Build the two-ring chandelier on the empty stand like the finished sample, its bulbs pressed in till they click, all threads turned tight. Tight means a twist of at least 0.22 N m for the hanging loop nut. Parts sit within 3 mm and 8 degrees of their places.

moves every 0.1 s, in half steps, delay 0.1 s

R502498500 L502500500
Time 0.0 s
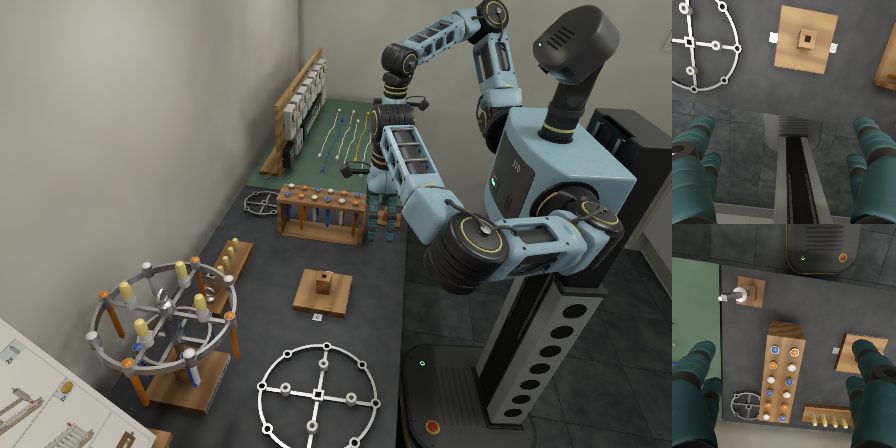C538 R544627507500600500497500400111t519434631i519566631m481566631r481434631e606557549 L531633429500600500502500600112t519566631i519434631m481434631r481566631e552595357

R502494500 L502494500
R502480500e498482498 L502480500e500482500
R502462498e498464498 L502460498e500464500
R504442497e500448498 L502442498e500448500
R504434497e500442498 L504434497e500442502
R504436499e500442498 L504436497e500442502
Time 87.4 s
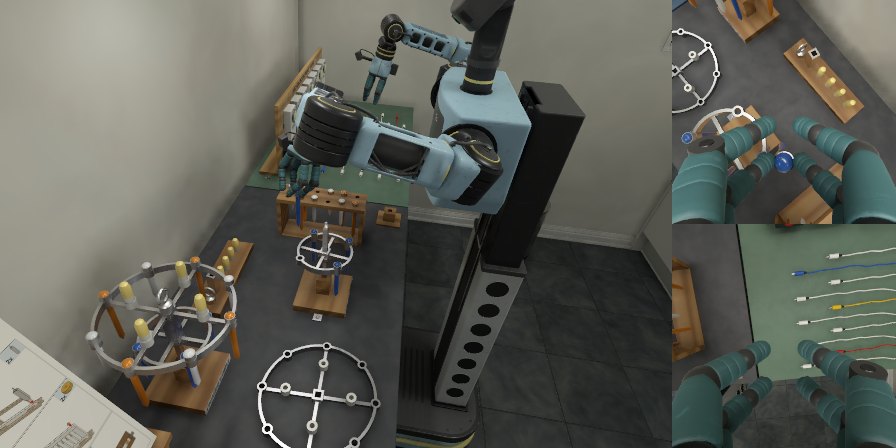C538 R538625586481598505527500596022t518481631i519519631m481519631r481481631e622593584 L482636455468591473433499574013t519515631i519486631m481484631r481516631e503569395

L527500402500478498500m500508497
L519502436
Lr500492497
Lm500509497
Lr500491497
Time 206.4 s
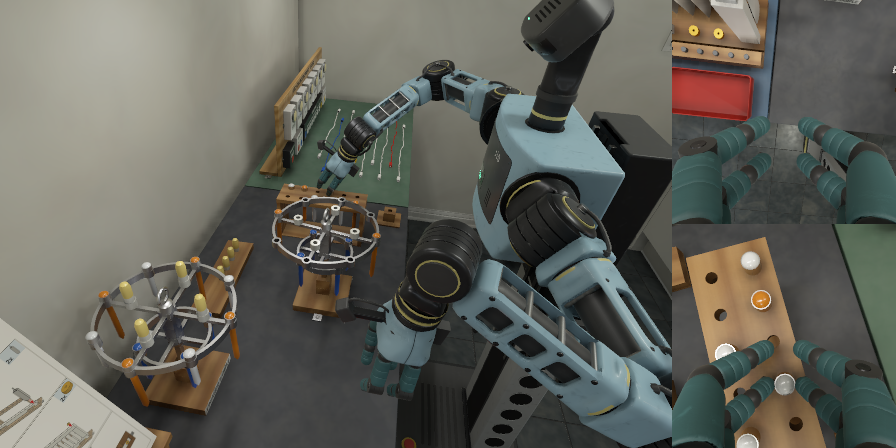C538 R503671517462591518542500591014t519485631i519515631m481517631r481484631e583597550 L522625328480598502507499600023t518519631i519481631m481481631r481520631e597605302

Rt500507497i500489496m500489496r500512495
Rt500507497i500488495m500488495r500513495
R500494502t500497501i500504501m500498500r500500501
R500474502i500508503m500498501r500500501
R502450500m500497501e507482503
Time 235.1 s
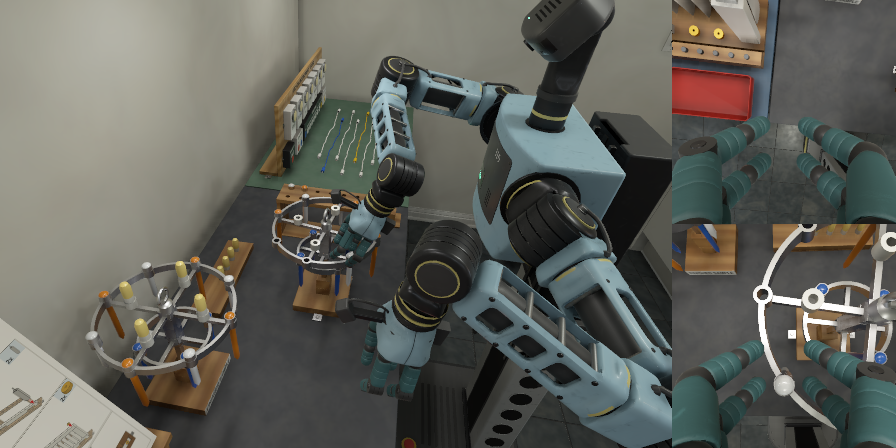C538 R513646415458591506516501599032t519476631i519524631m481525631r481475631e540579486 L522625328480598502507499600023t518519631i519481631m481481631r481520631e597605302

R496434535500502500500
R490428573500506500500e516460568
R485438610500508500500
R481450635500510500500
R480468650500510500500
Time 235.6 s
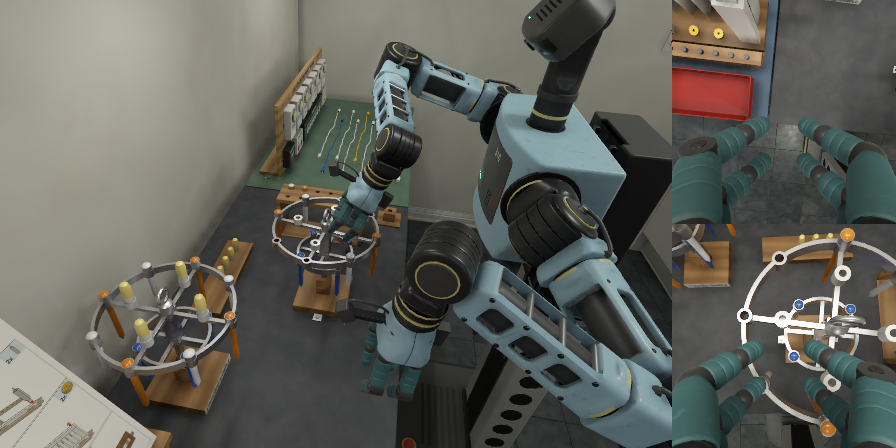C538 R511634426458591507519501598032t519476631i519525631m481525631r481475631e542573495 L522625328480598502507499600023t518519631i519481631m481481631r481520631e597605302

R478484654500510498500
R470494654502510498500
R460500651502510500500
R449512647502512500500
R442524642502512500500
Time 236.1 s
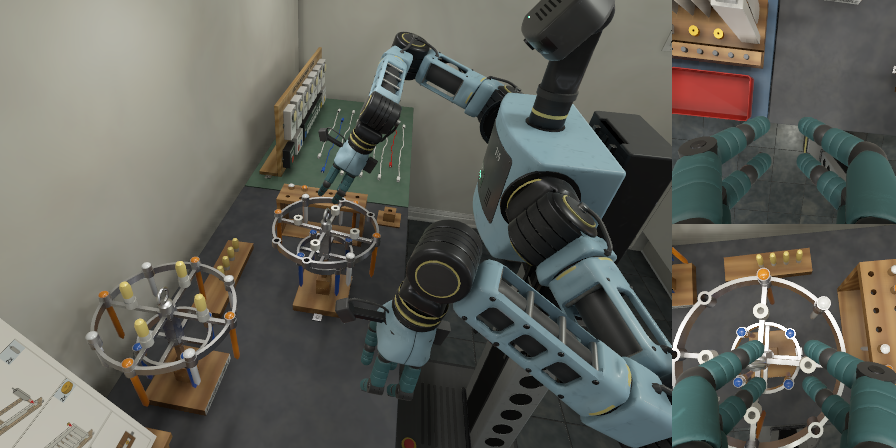C538 R504631455459591509525502597032t519476631i519525631m481525631r481475631e551573520 L522625328480598502507499600023t518519631i519481631m481481631r481520631e597605302

R439538639502512500500
R438548635502510500500e543530557
R440558634502510500500e537530546
R442562632502510502500
R442564630500510502500
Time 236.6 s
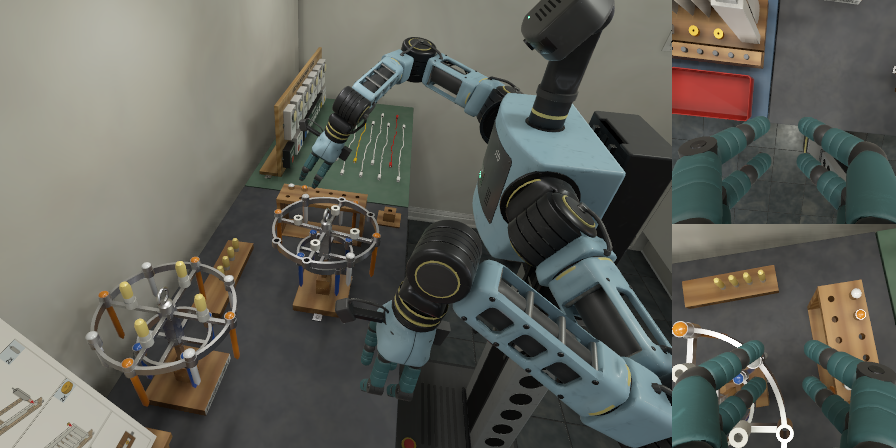C538 R492640481461591512532501595032t519476631i519525631m481525631r481475631e560579533 L522625328480598502507499600023t518519631i519481631m481481631r481520631e597605302

R440564630500510502500
R442568630500510502500
R440566630502510502500
R443564626502510502500
R446560619502508502500
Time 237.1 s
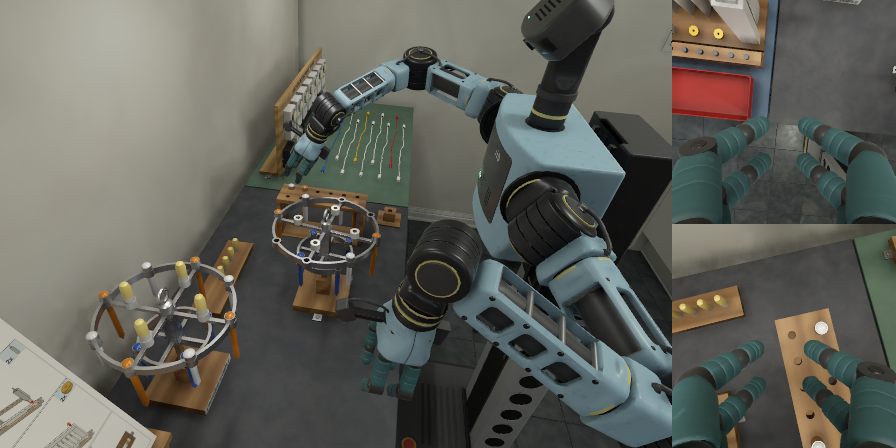C538 R480652506462591515538501592032t519476631i519525631m481525631r481475631e564586538 L522625328480598502507499600023t518519631i519481631m481481631r481520631e597605302

R456550597502506502500
R466538573500504502500
R479522544500504502500
R490512522
R497504509
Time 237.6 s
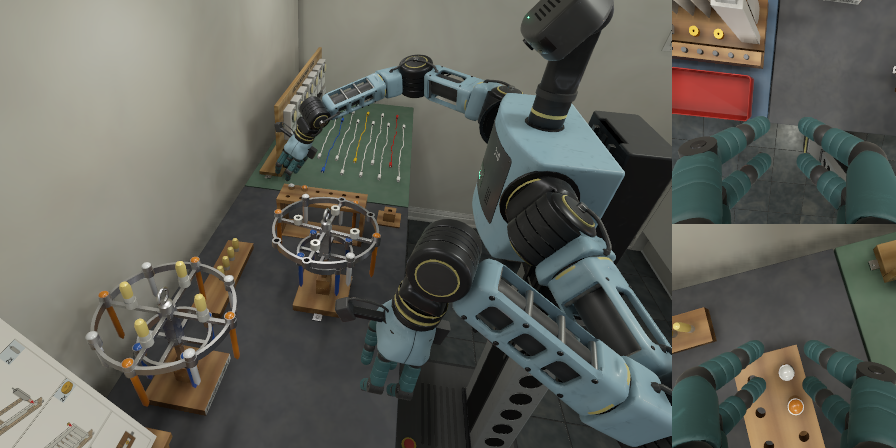C538 R472661522462591517542501591032t519476631i519525631m481525631r481475631e563591538 L522625329480598502507499600023t518519631i519481631m481481631r481520631e597605302

hold
hold
R502516500
R502530500502498500500
R502542500
R502542500
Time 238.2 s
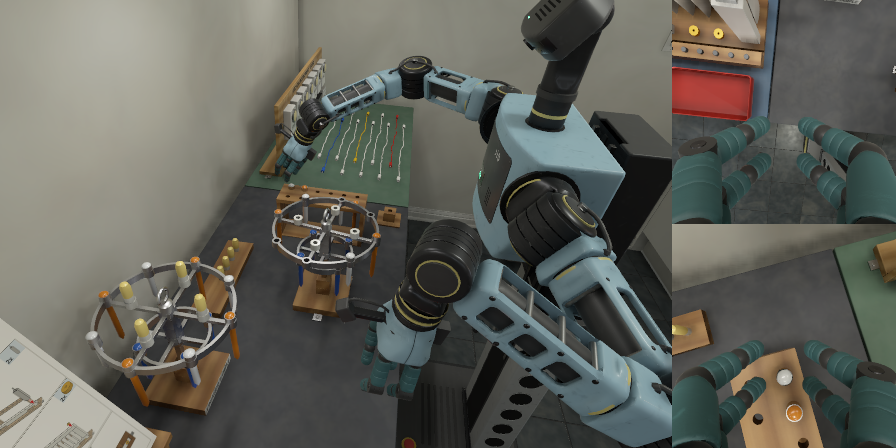C538 R471663523462591517542500591032t519476631i519525631m481525631r481475631e562592537 L522625328480598502507499600023t518519631i519481631m481481631r481520631e597605302

R502538500
R502534500
R502524502
hold
hold
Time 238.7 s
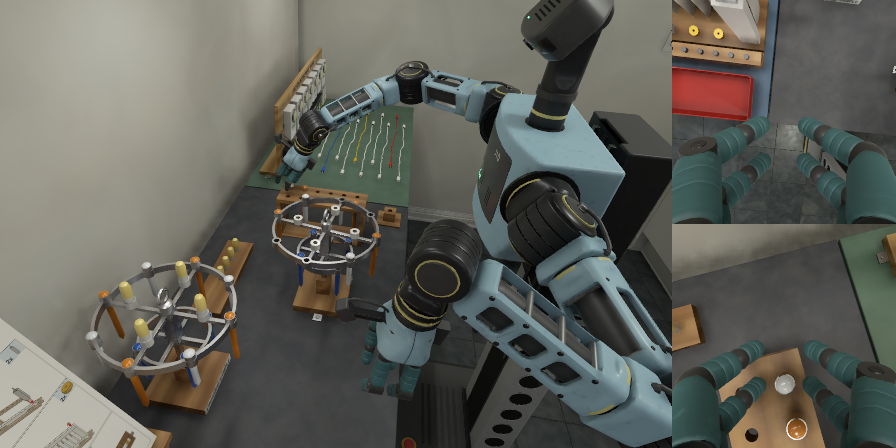C538 R471671522462591518542500591032t519476631i519525631m481525631r481475631e561595536 L522625328480598502507499600023t518519631i519481631m481481631r481520631e597605302

Rt500506499i500495500m500494499r500505500
Ri500490500r500510500
Rt500505500m500494500r500507500
Rt500504500i500496500m500500501
Rt500504500i500497500m500502500r500504500
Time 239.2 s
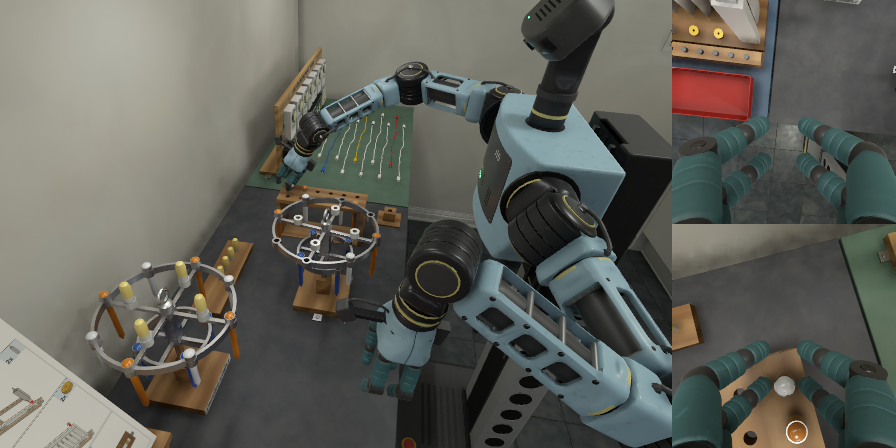C538 R471671523462591518541500591020t519481631i519517631m481520631r481482631e561596536 L522625328480598502507499600023t518519631i519481631m481481631r481520631e597605302

R502500500t500502499i500497499m500496499r500504499
Rt500504498i500491497m500490497r500508497
Rt500507497i500487495m500485495r500512495
Rt500506498r500512496
hold
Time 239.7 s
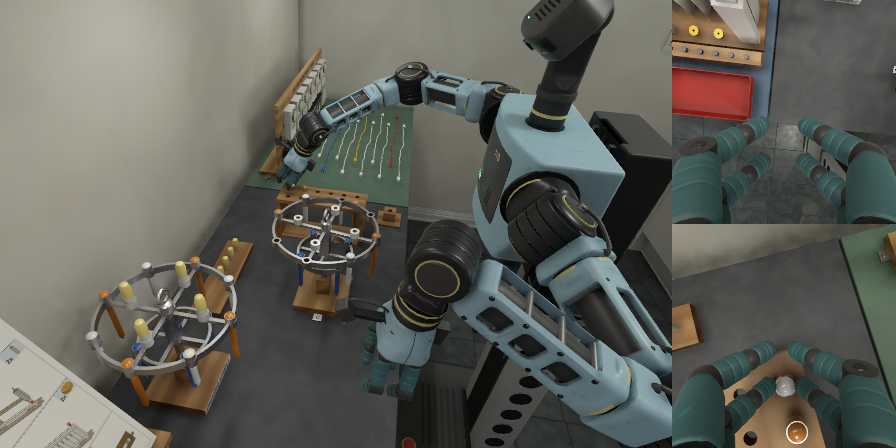C538 R471671523462591518542500591005t519487629i519509628m481517630r481486630e561596536 L522625328480598502507499600023t518519631i519481631m481481631r481520631e597605302

Ri500498499m500488496
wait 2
R502498502
R502494502
R502474502e500484502
R502450502e505474505
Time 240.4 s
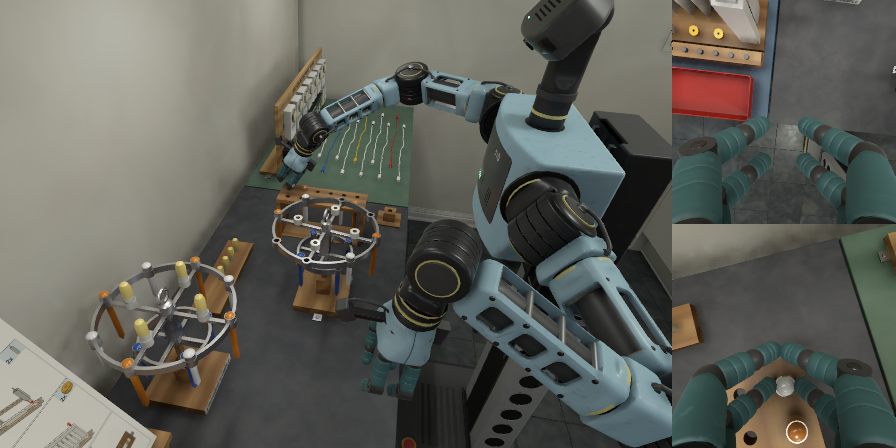C538 R471671523462591518541500591000t519490628i519504627m481516630r481486630e561596536 L522625328480598502507499600023t518519631i519481631m481481631r481520631e597605302

R502428500e509464506
R502412500
R502406500
R504404497
R517406491
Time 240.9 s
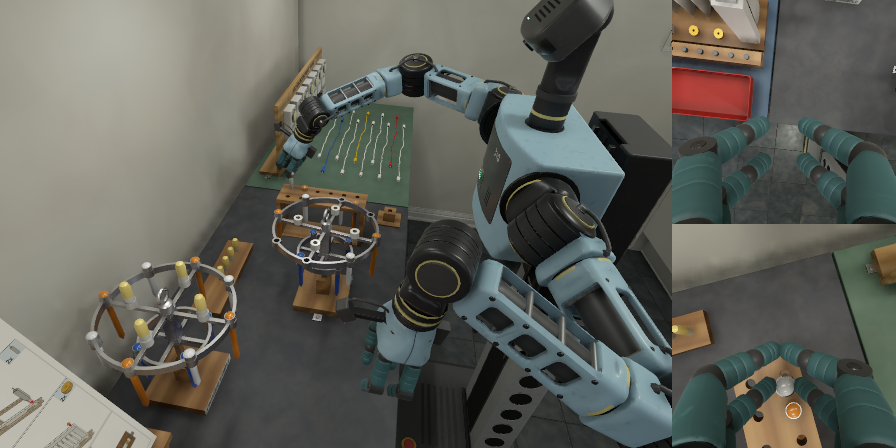C538 R471658523462591518541500591000t519490628i519504627m481516630r481486630e563590538 L522625328480598502507499600023t518519631i519481631m481481631r481520631e597605302

R535412478
R563424456
R589440438
R608452424
R616458419
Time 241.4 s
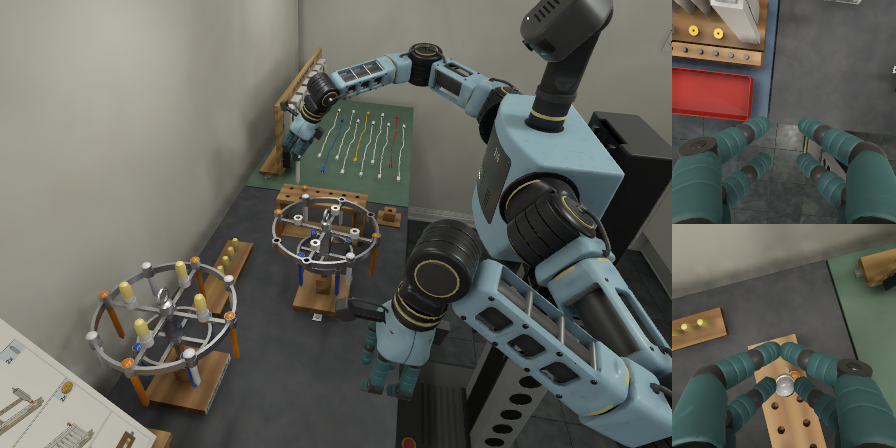C538 R479642517461591518541500591000t519490628i519504627m481516630r481486630e568583541 L522625328481598502507499600023t518519631i519481631m481481631r481520631e597605302

R617460414
R614462411e526480512
R610462408e513474502
R607462402e499470492
R599462395e483466483
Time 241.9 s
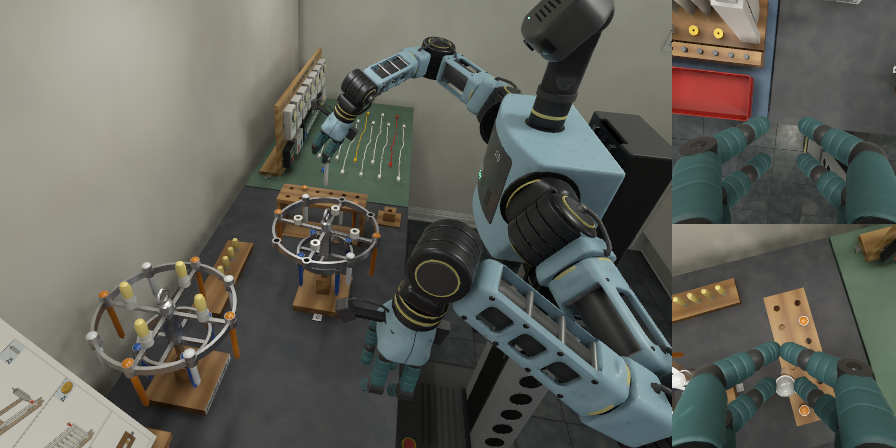C538 R500634501461590518541500591000t519490628i519504627m481516630r481486630e576580545 L522625328481598502507499600023t518519631i519481631m481481631r481520631e597605302

R594462390
R590462387
R587462385
R583462386
R580464388
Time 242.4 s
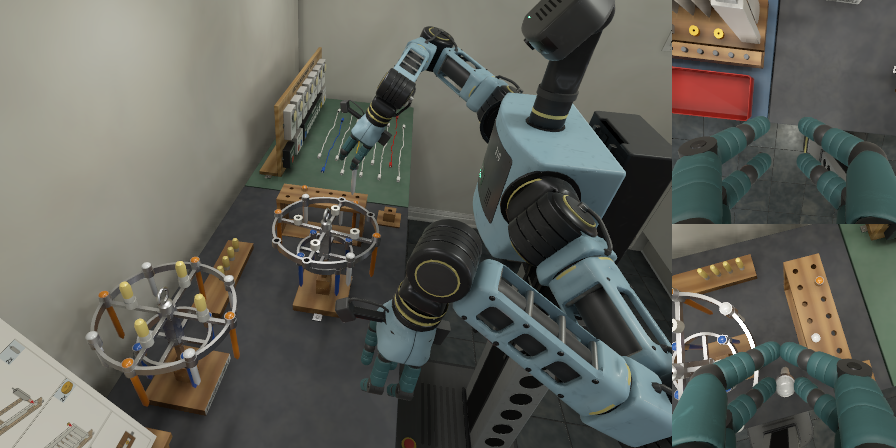C538 R518626480461590518542500591000t519490628i519504627m481516630r481486630e570573540 L522625328481598502507499600023t518519631i519481631m481481631r481520631e597605302

R567470407e451452431
R552478428
R535486455
hold
hold
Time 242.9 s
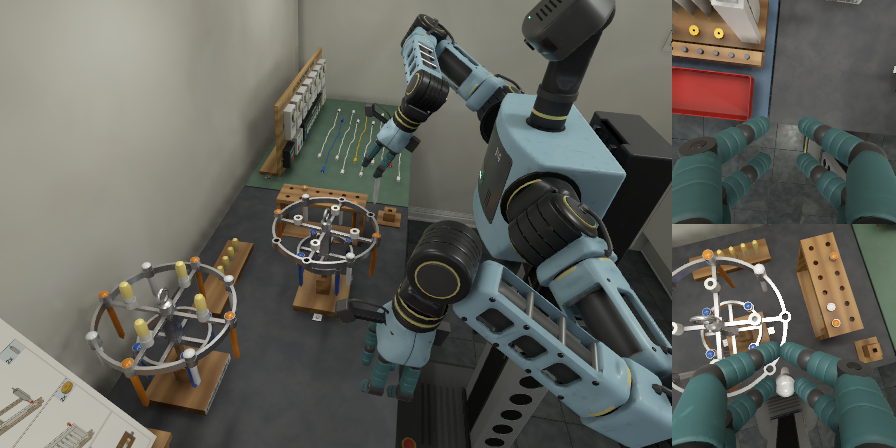C538 R530621462461590518542499591000t519490628i519504627m481516630r481486630e561564528 L522625328481598502507499600023t518519631i519481631m481481631r481520631e597605302

hold
hold
hold
R495502493
R485504486
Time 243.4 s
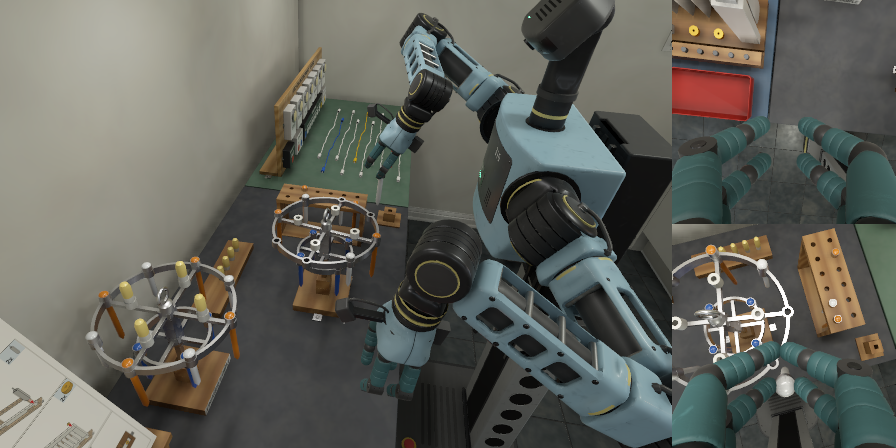C538 R531620461462591518542500591000t519490628i519504627m481516630r481486630e561564527 L522625328480598502507499600023t518519631i519481631m481481631r481520631e597605302

R480506481498500500500
R478508479
R485514484
R492522491
R500530498
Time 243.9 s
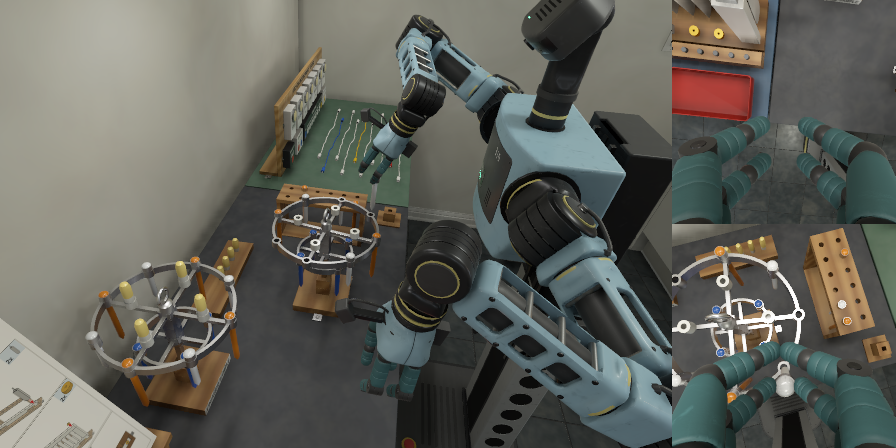C538 R527622458462591517542500591000t519490628i519504627m481516630r481486630e558564524 L522625328480598502507499600023t518519631i519481631m481481631r481520631e597605302

R502536502
R502552502
R502570502
R502584502
R504590501
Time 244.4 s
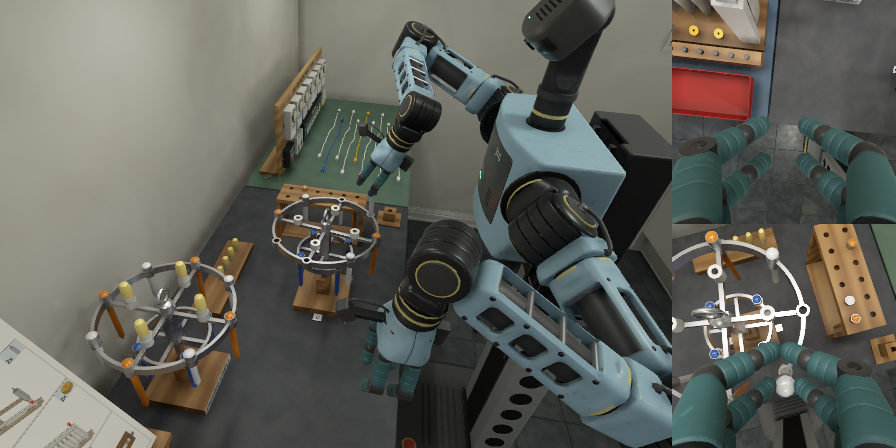C538 R527632457462591517542500591000t519490628i519504627m481516630r481486630e555568523 L522625328480598502507499600023t518519631i519481631m481481631r481520631e597605302

R504580501
R504564501
R504540501
hold
hold
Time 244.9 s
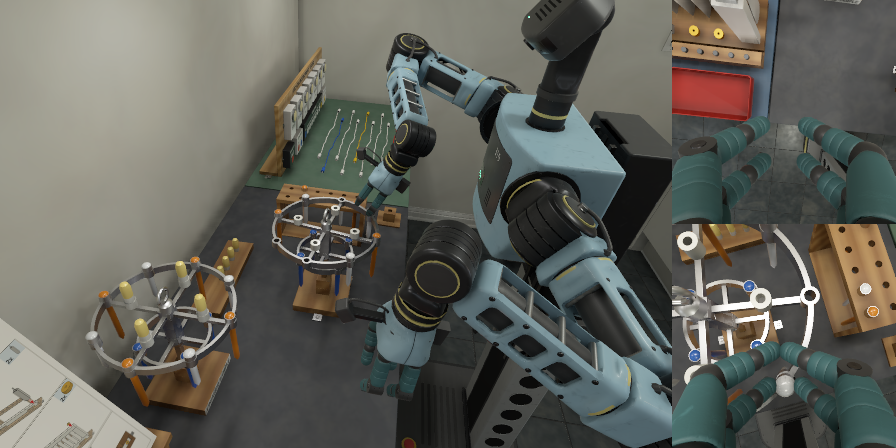C538 R527645457462591517542500591000t519490628i519504627m481516630r481486630e552574521 L522625328480598502507499600023t518519631i519481631m481481631r481520631e597605302

hold
hold
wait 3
R503500504
hold
hold
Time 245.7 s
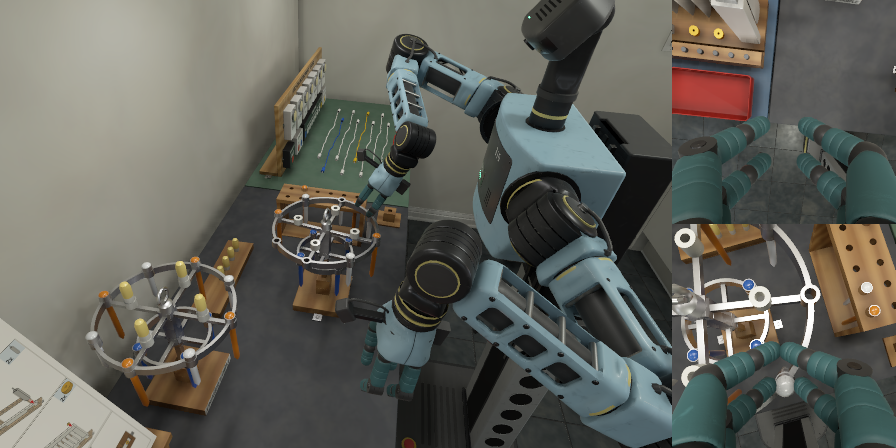C538 R527646457462591517542500591000t519490628i519504627m481516630r481486630e551575521 L522625328480598502507499600023t518519631i519481631m481481631r481520631e597605302

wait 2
Rt500499500i500501500m500490496r500509496
Rt500494502i500508503m500497499r500502499
Rt500488503i500517504m500505500r500493500
Rt500487503i500518504m500508501r500490501
Rt500491501m500509500r500490500
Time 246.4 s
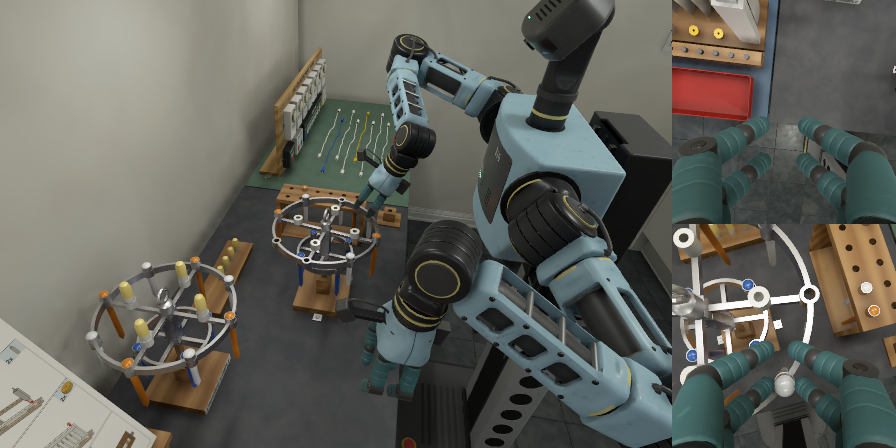C538 R527646458462591517542500591016t519482630i519514630m481518630r481482631e552575522 L522625328480598502507499600023t518519631i519481631m481481631r481520631e597605302

Ri500507501m500505500r500494500
Rm500502500r500498500
hold
R501484504e506486501
R499460506
R491450532500496500500
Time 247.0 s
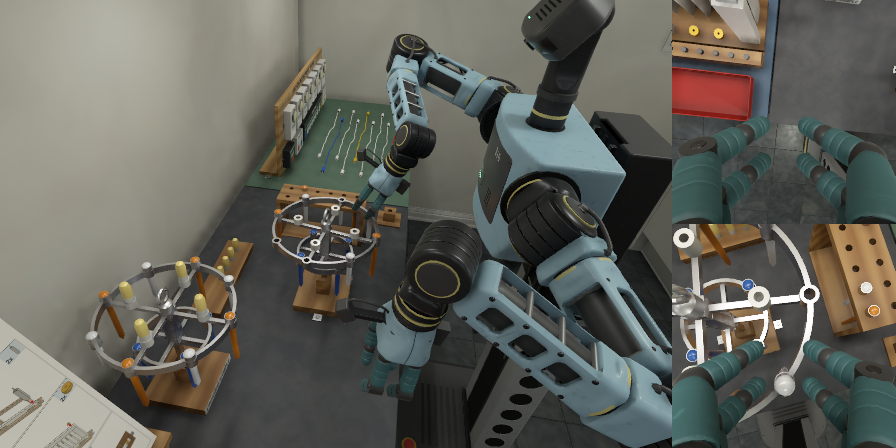C538 R527646458462591517542500591032t519476631i519524631m481525631r481475631e552575522 L522625328480598502507499600023t518519631i519481631m481481631r481520631e597605302

R478460571500490500500
R465484610500484500500
R457512634500480500500
R456538642500478502500
R457560638500478502500
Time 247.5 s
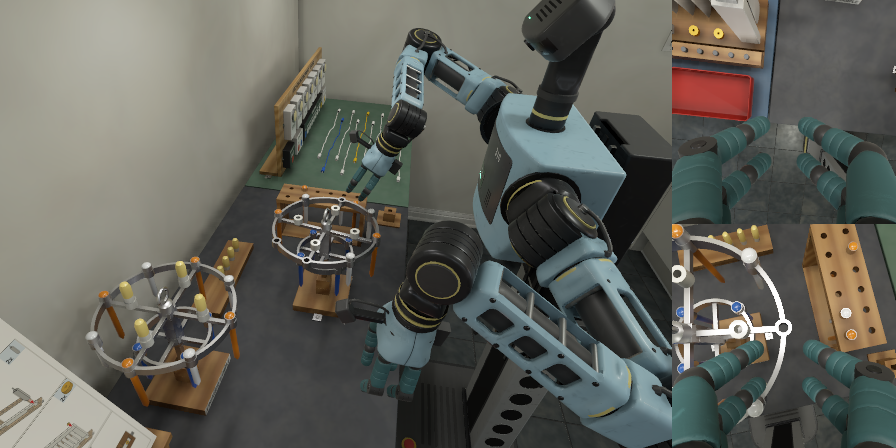C538 R522640471461591514535501594032t519475631i519524631m481525631r481475631e564574535 L522625328480598502507499600023t518519631i519481631m481481631r481520631e597605302

R458576631502480502500e595556567
R461588623502480502500e582550549
R466588609502482502500
R473578590502486502500
R481556566502490502500
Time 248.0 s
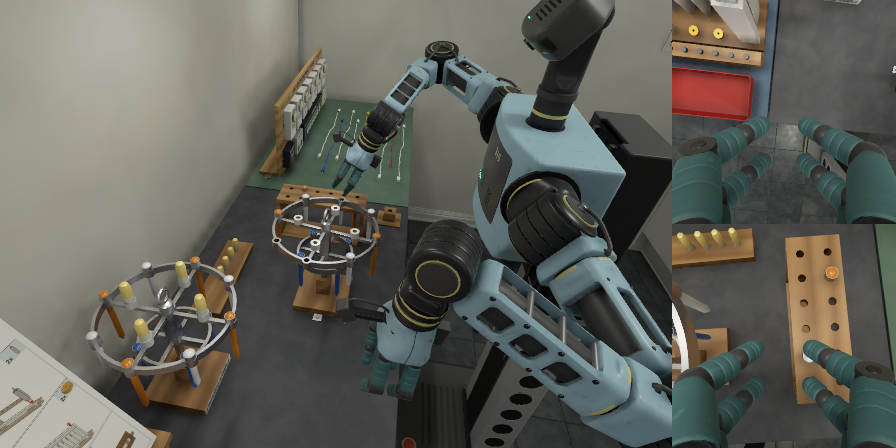C538 R513654495459591508522501598032t519475631i519524631m481525631r481475631e582585549 L522625328480598502507499600023t518519631i519481631m481481631r481520631e597605302

R490532538
hold
R501504506
hold
hold
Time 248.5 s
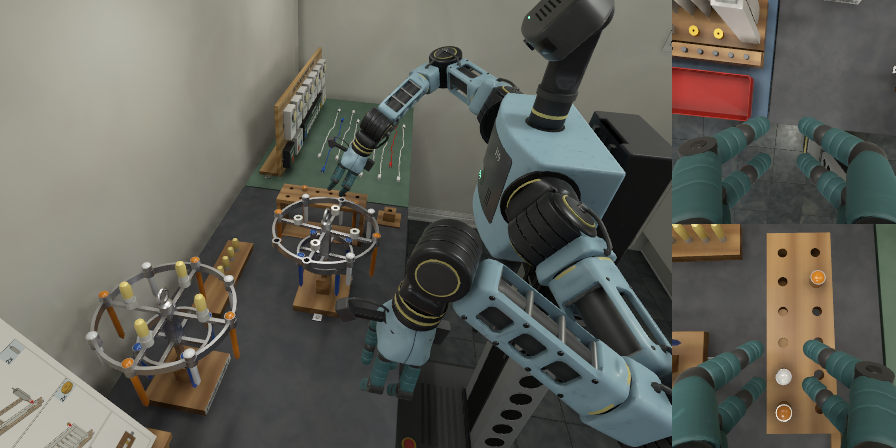C538 R511661504458591507517500598032t519475631i519524631m481525631r481475631e586588550 L522625328480598502507499600023t518519631i519481631m481481631r481520631e597605302

hold
R502516500
R502532498
R502542498
R502542498498498500500
R502540500
